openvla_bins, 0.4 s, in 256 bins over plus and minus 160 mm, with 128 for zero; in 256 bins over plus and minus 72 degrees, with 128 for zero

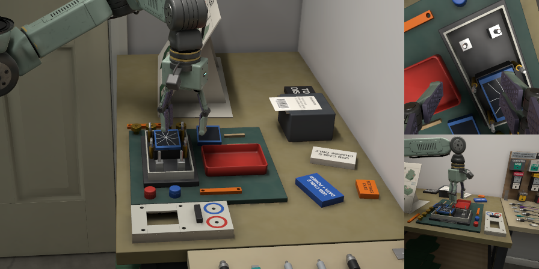R -37 -22 1433, -2 89 46, -95 -16 26, 67. Camera 767, 2 -88 -47

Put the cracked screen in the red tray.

103 119 161 130 97 111 142
